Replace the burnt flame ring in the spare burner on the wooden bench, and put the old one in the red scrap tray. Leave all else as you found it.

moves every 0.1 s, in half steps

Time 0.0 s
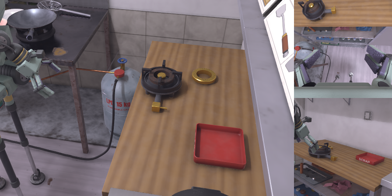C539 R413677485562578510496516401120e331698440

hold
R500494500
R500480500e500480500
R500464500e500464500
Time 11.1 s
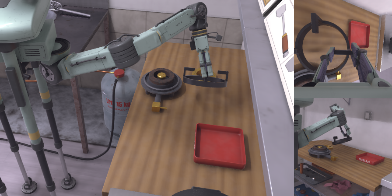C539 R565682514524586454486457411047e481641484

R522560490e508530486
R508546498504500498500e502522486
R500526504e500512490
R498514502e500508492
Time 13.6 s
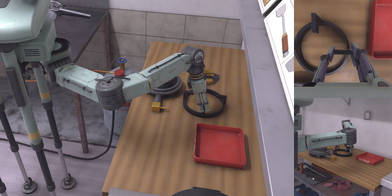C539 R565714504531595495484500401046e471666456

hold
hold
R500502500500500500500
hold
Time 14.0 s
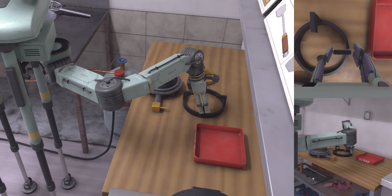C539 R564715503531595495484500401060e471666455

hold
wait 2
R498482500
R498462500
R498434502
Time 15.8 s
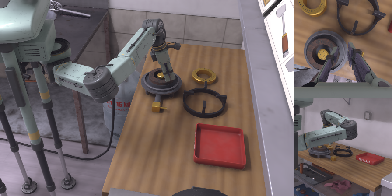C539 R524698535532595504515500401028e464654453

R469518527502492502500
R486518512
R494512504
R498508502
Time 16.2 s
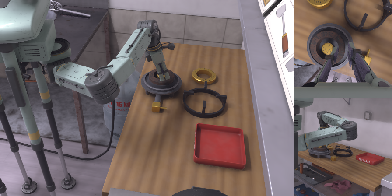C539 R520701538531595506518500402028e464656453

R500506502
hold
hold
hold
R502516504e502498502
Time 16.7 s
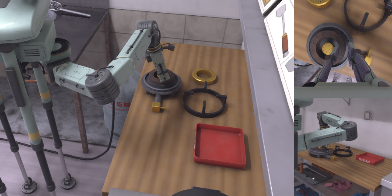C539 R520701538531595506518500402028e465656453

R502532506
R502538504
R502532500
R500522500
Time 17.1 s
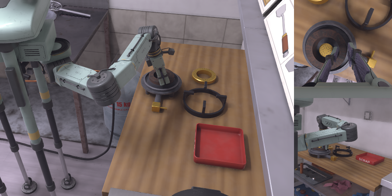C539 R520708539531595506518501402028e466659453

R500514500
hold
R500502500
hold
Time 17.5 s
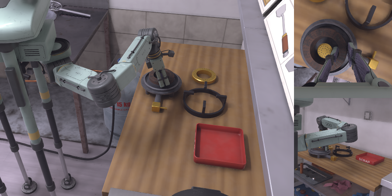C539 R520710539531595506518501402028e466660453

R500500500500500500472
hold
hold
hold
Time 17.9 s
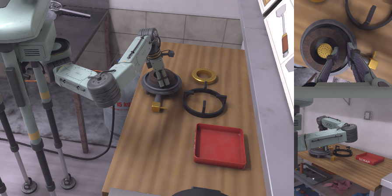C539 R520710539531595506518501402023e466660453

hold
hold
hold
hold
R500486500
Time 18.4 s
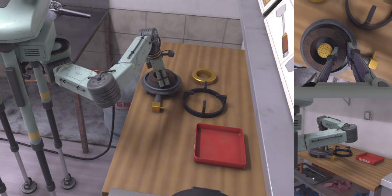C539 R520710539531595506518501402022e466660452

R500470500
R502448498
R506436488500502498500e488468502
R521442456502508500500e476480488
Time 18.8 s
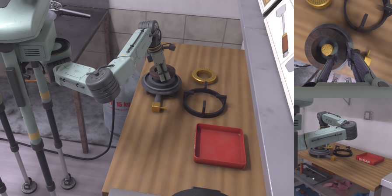C539 R521700537531595505517499401022e465656453

R538462423502514500500e466494475
R548482403502518500500e465512467
R552494397500520498500e467514469
R552498397500520498500e469512473
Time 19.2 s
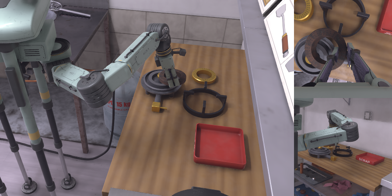C539 R532697518531595501504499400022e459656448

R552498393502520500500e472510477
R550496397502518500500e480510484
R550496397500518498500e484508488
R552496397500520498500e488510490
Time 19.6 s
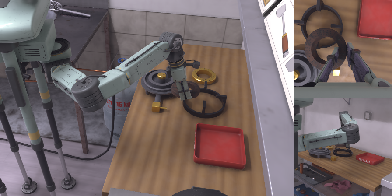C539 R543697496531595497491499400022e455658444

R552496399502520498500e494508494
R552496397502520498500e500504498
R552496395500518498500e504504502
R550494399500518498500e512504506
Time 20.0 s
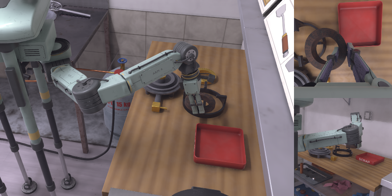C539 R554697475530595493478500403022e455659444

R552496399500520498500e518504510
R550498401500520498500e524504514
R550502401500518498500e528506519
R548518407500516496500e528514517
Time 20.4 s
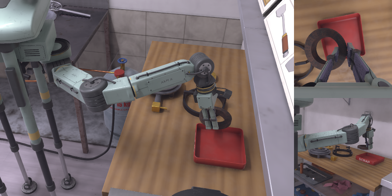C539 R565698454528595489465499406022e460660448

R542536423500514496500e524522512
R527550451500510498500e518528506
R517550474500506498500e508526500
R506536494e502518496
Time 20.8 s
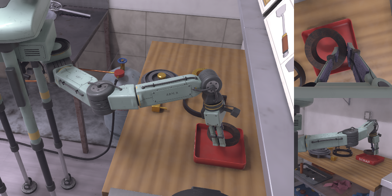C539 R570707445528595487459499409022e464665450

R502522500
R500508502
R500504500
hold
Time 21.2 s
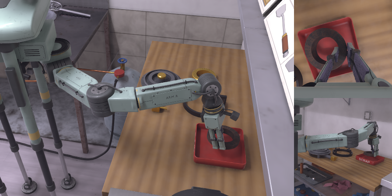C539 R571711445528595486459499409022e464667449

R500498502502500498500
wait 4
R498494502
hold
R498494500
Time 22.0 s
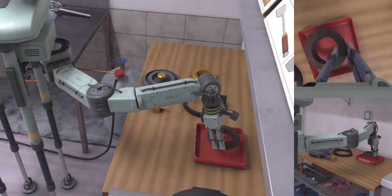C539 R571711445528595486459499409022e464667449

R498494500
hold
hold
R494506500
R488516500
